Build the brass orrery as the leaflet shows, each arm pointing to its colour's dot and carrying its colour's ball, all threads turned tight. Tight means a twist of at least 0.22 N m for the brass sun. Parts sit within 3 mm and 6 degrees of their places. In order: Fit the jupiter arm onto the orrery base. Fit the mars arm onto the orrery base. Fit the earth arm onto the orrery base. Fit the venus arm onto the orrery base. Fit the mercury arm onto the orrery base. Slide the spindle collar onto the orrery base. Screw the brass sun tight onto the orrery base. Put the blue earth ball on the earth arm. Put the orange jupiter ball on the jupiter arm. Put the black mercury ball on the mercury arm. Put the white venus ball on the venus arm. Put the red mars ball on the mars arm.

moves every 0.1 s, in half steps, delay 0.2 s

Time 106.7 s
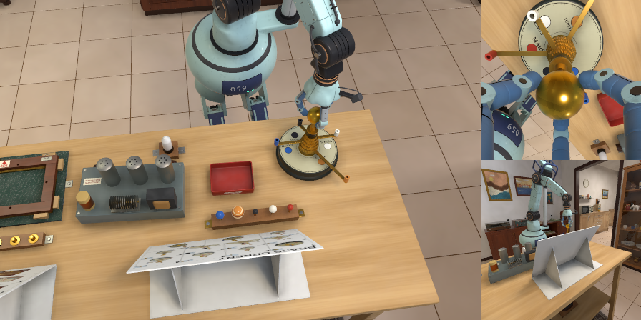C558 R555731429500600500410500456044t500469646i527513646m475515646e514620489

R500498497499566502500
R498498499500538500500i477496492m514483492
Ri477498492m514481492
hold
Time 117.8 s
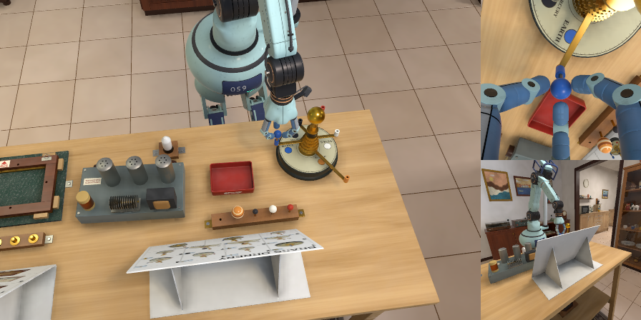C558 R529743425501600499509499400026t500479645i518510646m482510646e508621487

R468476441502506501500
R461502423502506501500t500498500
R456518414500506500500i501501500
R453524411500508500500t500499500
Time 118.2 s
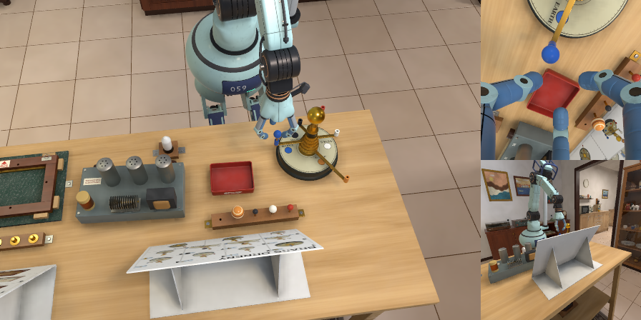C558 R524734415501600500505500400045t500470647i526515647m473515647e507622482

R453526411499508502500
R451528410499508502500
R453528411499508502500
R452532413499508502500
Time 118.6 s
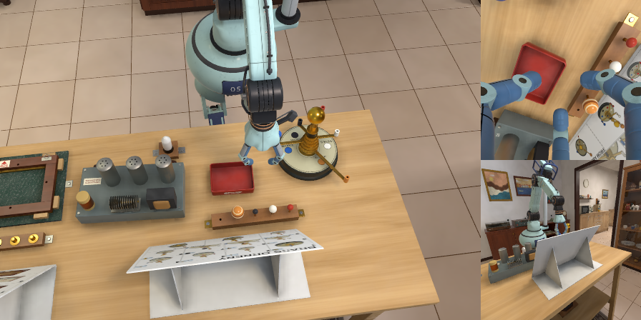C558 R514740395501600500500500400046t500469647i527516647m473515647e505632466

R455538415499506502500
R464552430497506500500
R473566450497506500500
R486574473
